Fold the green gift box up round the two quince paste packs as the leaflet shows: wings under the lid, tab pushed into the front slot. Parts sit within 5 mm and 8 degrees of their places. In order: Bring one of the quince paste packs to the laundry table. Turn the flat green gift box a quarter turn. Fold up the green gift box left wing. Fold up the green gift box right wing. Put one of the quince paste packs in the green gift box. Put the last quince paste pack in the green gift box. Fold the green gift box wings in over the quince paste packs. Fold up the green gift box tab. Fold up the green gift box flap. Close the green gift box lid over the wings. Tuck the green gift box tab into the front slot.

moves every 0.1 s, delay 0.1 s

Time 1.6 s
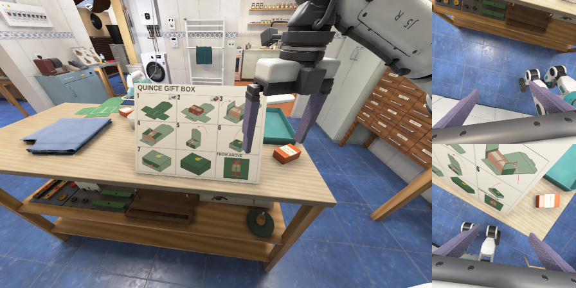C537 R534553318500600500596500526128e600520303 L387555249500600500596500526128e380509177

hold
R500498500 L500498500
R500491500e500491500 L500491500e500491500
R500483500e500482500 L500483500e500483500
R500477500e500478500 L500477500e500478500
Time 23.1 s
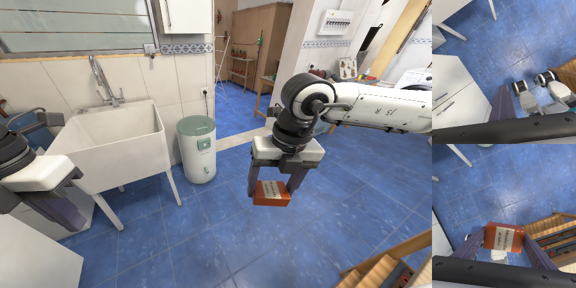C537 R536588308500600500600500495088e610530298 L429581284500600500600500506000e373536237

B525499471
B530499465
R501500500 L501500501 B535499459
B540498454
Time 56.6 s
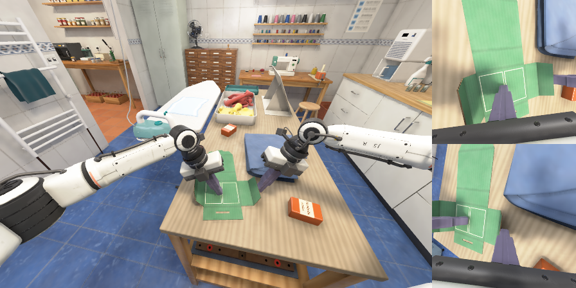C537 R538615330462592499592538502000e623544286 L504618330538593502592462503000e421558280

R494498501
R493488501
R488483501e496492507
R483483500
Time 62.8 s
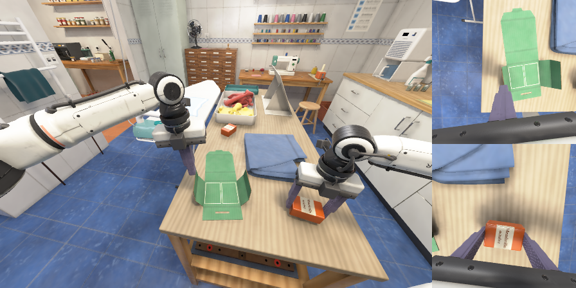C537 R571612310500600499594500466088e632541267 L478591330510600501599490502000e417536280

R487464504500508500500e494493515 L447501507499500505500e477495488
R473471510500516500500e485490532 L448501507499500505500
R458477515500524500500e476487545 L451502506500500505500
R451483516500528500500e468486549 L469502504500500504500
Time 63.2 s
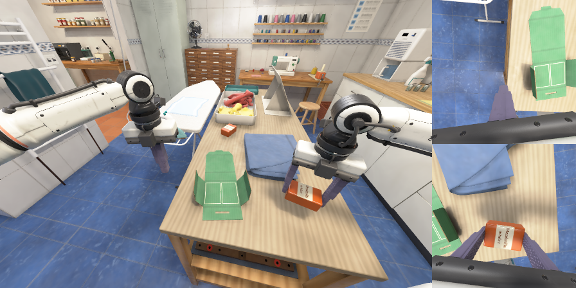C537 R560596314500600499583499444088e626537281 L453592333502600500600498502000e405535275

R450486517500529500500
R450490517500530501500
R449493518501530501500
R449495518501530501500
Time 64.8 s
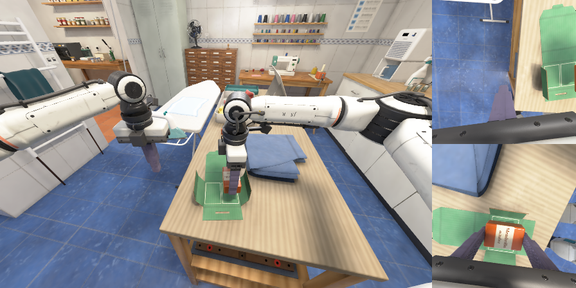C537 R513605330500600499503499400088e586534312 L450592333500600500600500502000e405535274

R501529500
R501521500
R500511500
R500504499
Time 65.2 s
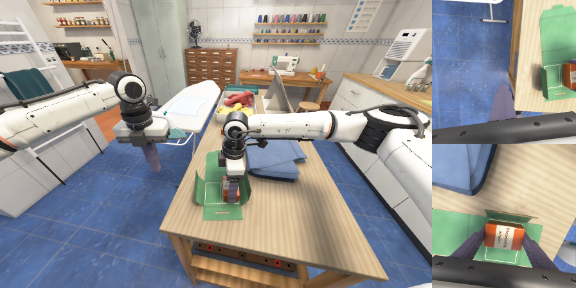C537 R513616331500600500503499400088e585539313 L450592333500600500600500502000e405535274

hold
R500500500
hold
R500500500501500500530
hold
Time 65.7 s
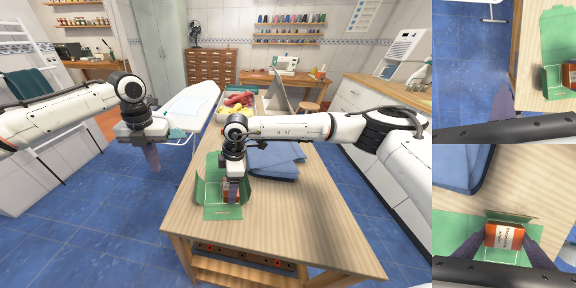C537 R513617330500600500503500400088e586540313 L450592333500600500600500502000e405535274

hold
hold
hold
hold
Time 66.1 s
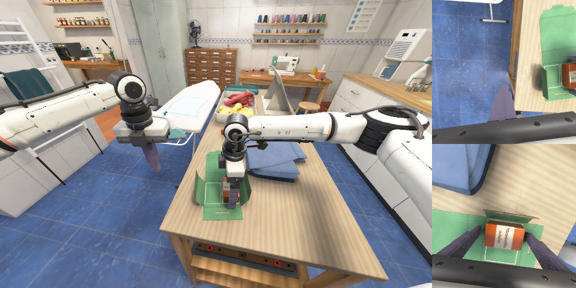C537 R513617330500600500503500400118e586540313 L450592333500600500600500502000e405535274

R500497500
R500479500
R500460500e503479498
R502453500500501500500
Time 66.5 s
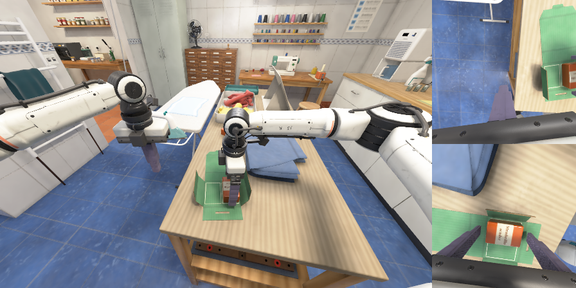C537 R513610330500600500503500400118e586538312 L450592333500600500600500502000e405535274

R507456502500502500500
R523471507501506502500
R540487511502511504500
R552497514503515505500
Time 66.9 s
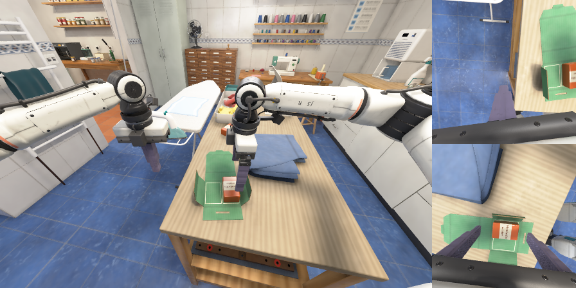C537 R520594333498600502496502400118e591530310 L451592333500600500600500502000e405535274

R558501516504516505500
R559503517504516504500
R559503517504516504500
R560503517504516505500e536505460
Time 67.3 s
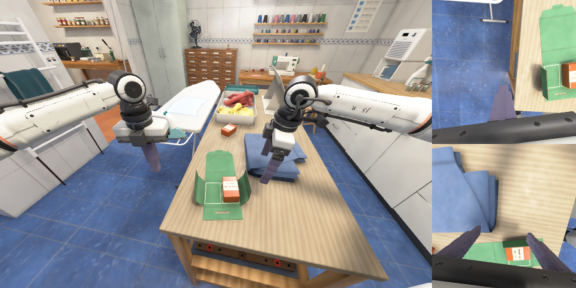C537 R545594340491599510471507404118e613534296 L450592333500600500600500502000e405535274

R560503516504516505500
R559503516504516505500
R560503517504516504500
R560502518505517504500
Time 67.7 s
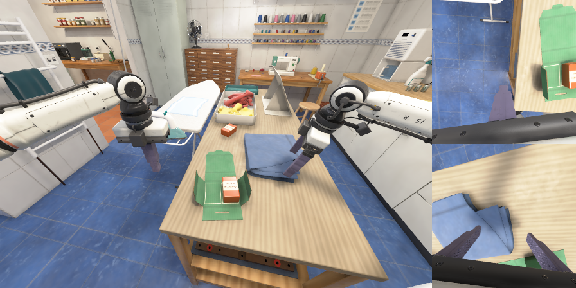C537 R572596347486597518448508415118e627537278 L450592333500600500600500502000e405535274

R560502517505517505500
R560502516504516505500
R560502517504516505500
R560502517505516504500
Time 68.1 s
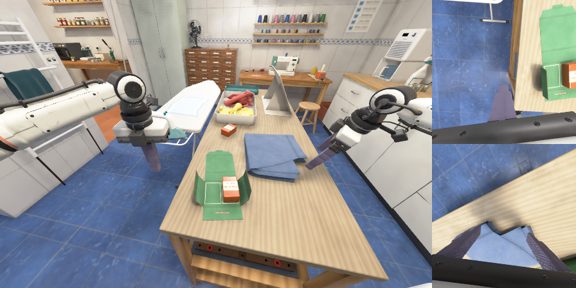C537 R599597355484595528428508431118e633540266 L450592333500600500600500502000e405535274

R560502517505516504500
R560503517504517505500
R560502517504517505500
R561502517505516504500
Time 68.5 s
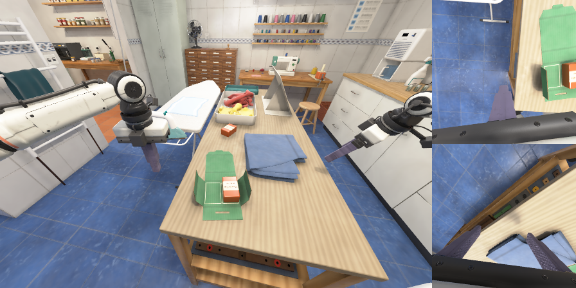C537 R626598363485591538412505452118e634540262 L450592333500600500600500502000e405535274

R561502518505516504500
R560502518505516504500
R556502517504515504500
R534501510503510502500
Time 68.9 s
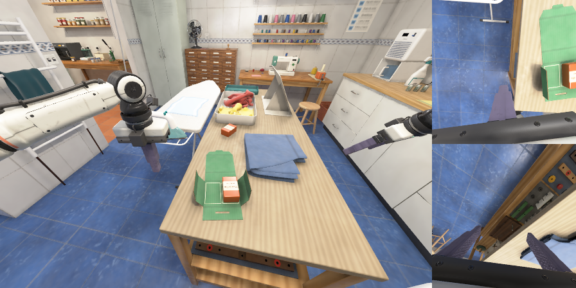C537 R653599370488587547403500475118e633541267 L450592333500600500600500502000e405535274

R510500504
hold
hold
L500500500
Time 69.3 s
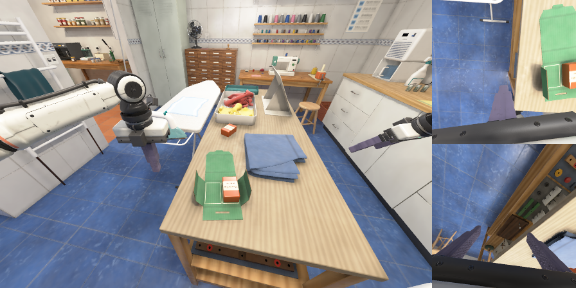C537 R659599372490586549402500481118e631541272 L450592333500600500600500502000e405535274

hold
hold
R499501501
hold
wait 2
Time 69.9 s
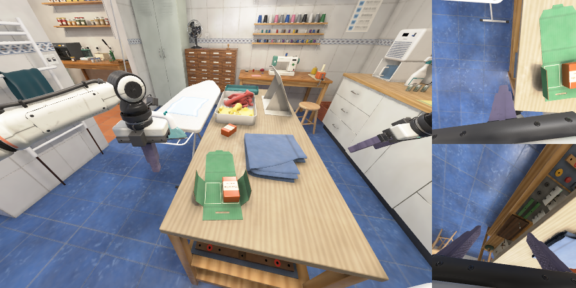C537 R658599372490586549402500481118e631541272 L450592333500600500600500502000e405535274

B500500503
B500500511
B501500523
R499499501 L499500500 B501500536
B501500547
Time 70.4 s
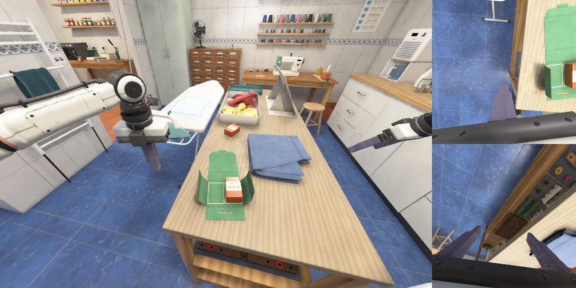C537 R658599372490586549402500481118e631541272 L450592333500600500600500502000e405535274

R499500501 L499500500 B502500555
R499500501 B502500562
L499500500 B502500569
L499500499 B502500573
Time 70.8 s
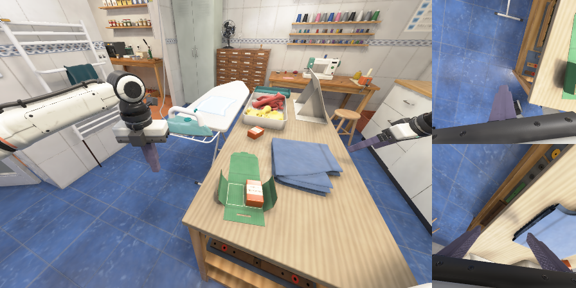C537 R658599372490586549402500481118e630541272 L450592333500600500600500502000e404535274

B502500575
R500500500 B502500574
B502500572
R500500500500500500500 B502501568
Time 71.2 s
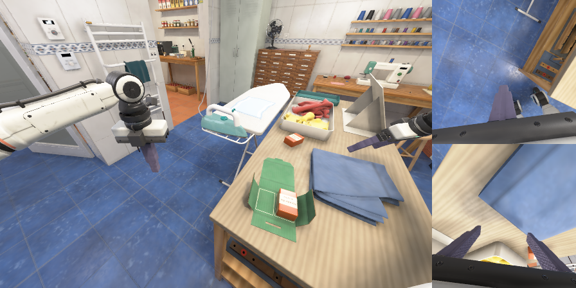C537 R658599373490587549402500481118e630541272 L450592333500600500600500502000e404535274

B502501562
B502500554
R501500499 L501500500 B502499544
R502500499 B501500533
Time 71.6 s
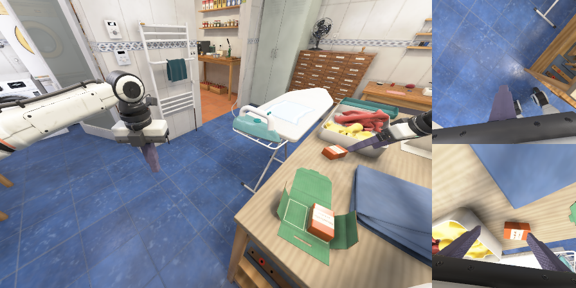C537 R658599373490587549402500481118e631541272 L450592333500600500600500502000e404535274

R502500499 B500500522
L500500500 B500500510
R502500498 L502500501
R502501499 L502500501
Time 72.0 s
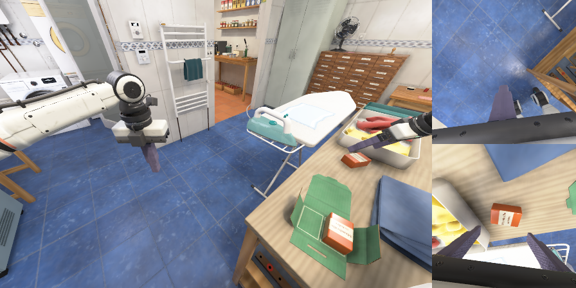C537 R658599372490587549402500481118e631541272 L450592333500600500600500502000e405535274

hold
hold
R500508499 L500500500
R500517499
